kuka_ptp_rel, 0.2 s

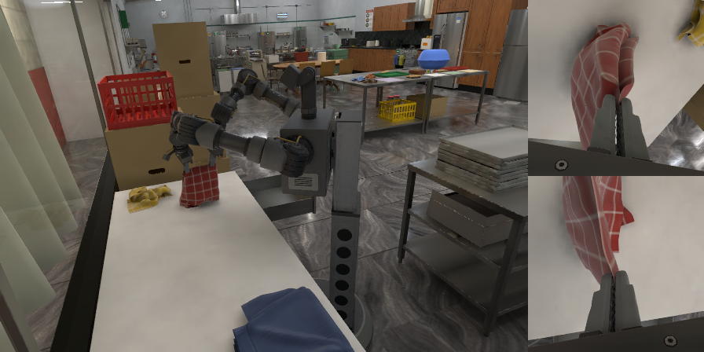R joints 124 3 -122 103 -64 10 135, 555 -91 1012, 31 -12 -94, 72 -62 31, 2. L joints 107 7 -106 69 -61 22 27, 642 9 1013, 12 -33 -94, 72 -62 31, 4. Torso joints 703. Base. Camera -148 1330 1604, 27 -88 -40, -96 -27 -5

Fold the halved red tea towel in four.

R: PTP_REL {A1 -2.45, A2 -2.97, A3 0.53, A4 2.96, A5 0.17, A6 -3.37, A7 5.95}
R: GRIP(0.0)
L: PTP_REL {A1 -2.39, A2 5.08, A3 0.88, A4 9.65, A5 1.31, A6 -5.79, A7 2.98}
L: GRIP(0.6)
